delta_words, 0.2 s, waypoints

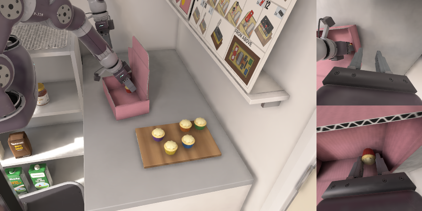R -96 651 941, 46 86 22, -44 1 90, 37. L -201 527 1051, 18 97 -16, -9 17 98, 39. Base. Camera 683, 2 63 78, 100 -4 0

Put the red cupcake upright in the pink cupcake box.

R left 1 down 3 tipaway 0 close 2 L right 0 B500500500
